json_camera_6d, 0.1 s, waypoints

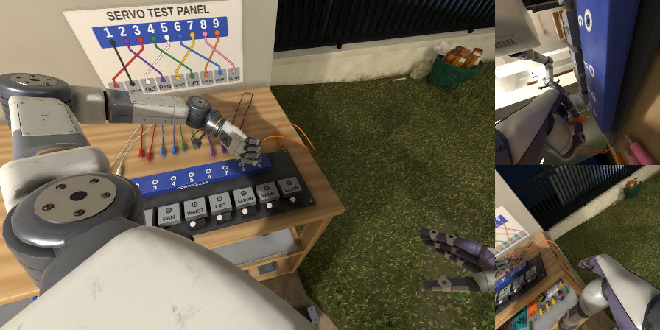R 351 178 399, -76 6 64, 51 -55 66, 96, tips 15 -12 123, 21 106 124, 4 106 125, -13 107 122, -28 104 102. L 42 -38 630, 88 12 47, -23 -75 62, 1, tips 18 -34 106, 18 -57 108, 6 -45 63, -10 -43 56, -22 -42 51. Base. Head 40 50. Camera 526, 0 -64 -77
{"right": {"position": [0.351, 0.178, 0.399], "rotation": [-0.394, -0.831, -0.393, 0.511, -0.553, 0.658], "gripper": 0.096, "thumb": [0.015, -0.012, 0.123], "index": [0.021, 0.106, 0.124], "middle": [0.004, 0.106, 0.125], "ring": [-0.013, 0.107, 0.122], "little": [-0.028, 0.104, 0.102]}, "left": {"position": [0.042, -0.038, 0.630], "rotation": [-0.428, 0.647, 0.631, -0.225, -0.753, 0.619], "gripper": 0.001, "thumb": [0.018, -0.034, 0.106], "index": [0.018, -0.057, 0.108], "middle": [0.006, -0.045, 0.063], "ring": [-0.010, -0.043, 0.056], "little": [-0.022, -0.042, 0.051]}, "base": [0.000, 0.000, 0.000], "head": [0.696, 0.874]}

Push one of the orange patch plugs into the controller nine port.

{"right": {"position": [0.350, 0.178, 0.399], "rotation": [-0.399, -0.831, -0.388, 0.510, -0.553, 0.659], "gripper": 0.096, "thumb": [0.015, -0.012, 0.123], "index": [0.021, 0.106, 0.124], "middle": [0.004, 0.106, 0.125], "ring": [-0.013, 0.107, 0.122], "little": [-0.028, 0.104, 0.102]}, "left": {"position": [0.043, -0.039, 0.630], "rotation": [-0.428, 0.647, 0.631, -0.225, -0.753, 0.619], "gripper": 0.000, "thumb": [0.018, -0.041, 0.104], "index": [0.020, -0.050, 0.104], "middle": [0.006, -0.045, 0.063], "ring": [-0.010, -0.043, 0.056], "little": [-0.021, -0.042, 0.051]}, "base": [0.000, 0.000, 0.001], "head": [0.694, 0.873]}
